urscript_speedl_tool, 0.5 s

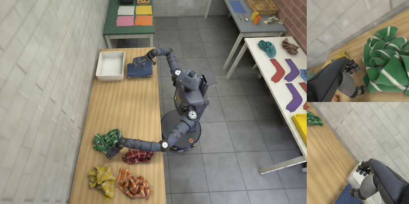R -156 1181 1136, -33 94 7, -90 -30 -32, 52, tips 15 13 125, 21 80 125, 4 80 125, -13 81 121, -28 83 110. L -339 1382 366, 0 100 1, 92 0 38, 48, tips 15 -16 124, 21 -79 125, 4 -80 125, -13 -80 122, -27 -82 109. Base. Camera 1423, -1 85 53, 100 1 0

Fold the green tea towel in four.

speedl(in_tool([0.000, 0.000, 0.000, 0.00, 0.00, 0.00]), a=5) # right
rq_move(117) # right
set_thumb([0.000, 0.000, 0.000]) # right
set_index([0.000, 0.000, 0.000]) # right
set_middle([0.000, 0.000, 0.000]) # right
set_ring([0.000, 0.000, 0.000]) # right
set_little([0.000, 0.000, 0.000]) # right
speedl(in_tool([0.003, -0.002, 0.043, 0.00, 0.00, 0.00]), a=5) # left
rq_move(121) # left
set_thumb([0.000, 0.000, 0.000]) # left
set_index([0.000, 0.000, 0.000]) # left
set_middle([0.000, 0.000, 0.000]) # left
set_ring([0.000, 0.000, 0.000]) # left
set_little([0.000, 0.000, 0.000]) # left
set_base([0.000, 0.000, 0.000])
